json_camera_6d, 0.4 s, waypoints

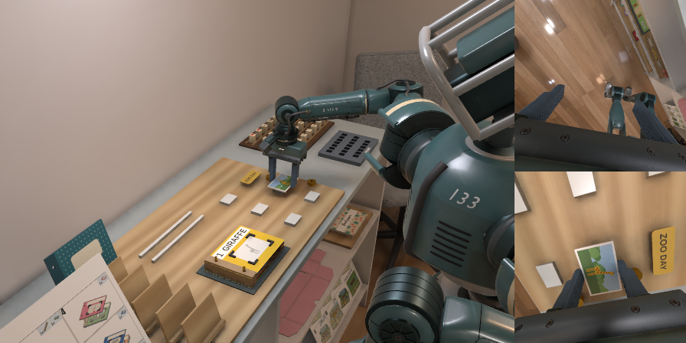R 71 23 1550, -2 87 50, -88 -25 40, 54. L 128 305 607, -2 87 49, -28 -48 83, 110. Base. Camera 827, 2 -87 -49
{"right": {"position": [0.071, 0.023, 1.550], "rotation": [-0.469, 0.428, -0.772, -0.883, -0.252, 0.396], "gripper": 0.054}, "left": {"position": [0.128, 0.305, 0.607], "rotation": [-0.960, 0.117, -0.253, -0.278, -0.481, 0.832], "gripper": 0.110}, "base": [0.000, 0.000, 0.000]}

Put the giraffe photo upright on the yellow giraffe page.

{"right": {"position": [0.053, 0.030, 1.477], "rotation": [-0.469, 0.428, -0.772, -0.883, -0.251, 0.397], "gripper": 0.044}, "left": {"position": [0.128, 0.306, 0.607], "rotation": [-0.960, 0.117, -0.253, -0.278, -0.481, 0.832], "gripper": 0.110}, "base": [0.000, 0.000, 0.000]}
